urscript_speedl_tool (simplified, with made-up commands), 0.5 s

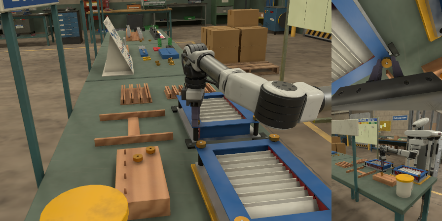R 86 406 956, 0 100 -1, -21 -1 -98, 25. Base. Camera 488, -1 36 93, 100 3 0

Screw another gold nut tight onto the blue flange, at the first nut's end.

speedl(in_tool([-0.001, 0.000, 0.000, 0.00, -0.01, 1.33]), a=5)
rq_move(174)
set_base([0.000, 0.000, 0.000])
